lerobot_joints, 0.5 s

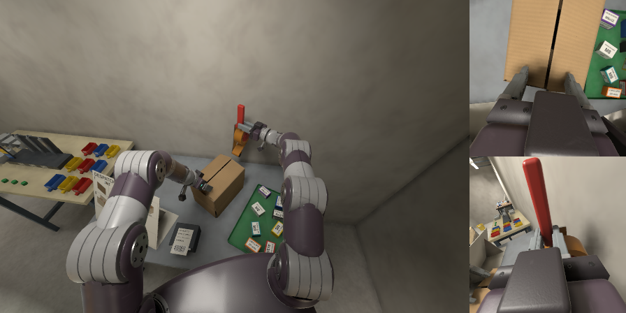R joints 22 62 22 45 -72 -68 49, 726 -253 406, 78 63 -1, 63 -78 -4, 22. L joints -15 41 30 80 69 16 -102, 539 -2 223, 29 -35 -89, -78 -62 -1, 75. Torso joints 860. Base. Camera 20 -23 956, 66 -18 -73, -26 -97 0
{"right_j1.pos": 22.5, "right_j2.pos": 62.4, "right_j3.pos": 22.0, "right_j4.pos": 45.4, "right_j5.pos": -71.5, "right_j6.pos": -68.0, "right_j7.pos": 49.1, "right_grip.pos": 23, "left_j1.pos": -15.2, "left_j2.pos": 40.9, "left_j3.pos": 29.9, "left_j4.pos": 80.2, "left_j5.pos": 69.1, "left_j6.pos": 16.4, "left_j7.pos": -101.7, "left_grip.pos": 80, "t1.pos": 860.0, "forward.pos": 0.0, "left.pos": 0.0, "turn_left.pos": 0.0}

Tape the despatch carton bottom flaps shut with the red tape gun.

{"right_j1.pos": 22.4, "right_j2.pos": 62.9, "right_j3.pos": 21.6, "right_j4.pos": 44.9, "right_j5.pos": -71.5, "right_j6.pos": -68.0, "right_j7.pos": 49.4, "right_grip.pos": 13, "left_j1.pos": -15.1, "left_j2.pos": 42.6, "left_j3.pos": 32.3, "left_j4.pos": 77.2, "left_j5.pos": 71.2, "left_j6.pos": 16.0, "left_j7.pos": -104.0, "left_grip.pos": 81, "t1.pos": 859.3, "forward.pos": -0.1, "left.pos": -0.1, "turn_left.pos": 0.0}
